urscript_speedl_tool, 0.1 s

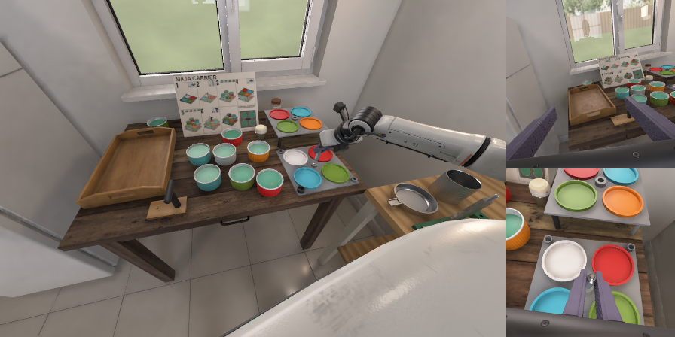R 274 448 544, -9 83 55, 99 0 16, 15. L -444 207 -15, -5 22 97, 100 1 5, 128. Base. Camera 545, 0 72 70, 100 0 0

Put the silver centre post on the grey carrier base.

speedl(in_tool([-0.037, -0.005, 0.062, 0.00, 0.00, 0.00]), a=5) # right
rq_move(254) # right
speedl(in_tool([0.000, 0.000, 0.000, 0.00, 0.00, 0.00]), a=5) # left
rq_move(0) # left
set_base([0.000, 0.000, 0.00])
